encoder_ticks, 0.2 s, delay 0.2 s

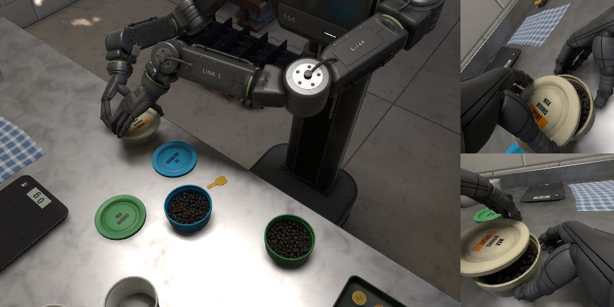R joints 5 39 3 103 70 -56 29, 528 -275 26, 13 73 -67, 98 -18 0, 69, tips 13 -2 104, 17 80 105, 3 80 105, -11 81 102, -24 81 89. L joints 74 -11 -83 66 42 -68 57, 539 -213 60, -1 -4 -100, -91 42 -1, 81, tips 14 18 99, 17 -98 99, 4 -99 100, -11 -94 101, -23 -90 84. Torso joints 746. Camera 934 387 770, -50 -40 -77, -62 78 0
2106,2497,2079,3220,2841,1413,2374,69,13,-2,104,17,80,105,3,80,105,-11,81,102,-24,81,89,2893,1925,1109,2804,2530,1270,2692,81,14,18,99,17,-98,99,4,-99,100,-11,-94,101,-23,-90,84,746

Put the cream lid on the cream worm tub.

2106,2497,2079,3220,2841,1413,2373,69,13,-2,104,17,80,105,3,80,105,-11,81,102,-24,81,89,2908,1912,1081,2791,2548,1287,2712,81,12,9,103,16,-92,102,4,-97,100,-10,-88,102,-23,-90,84,746
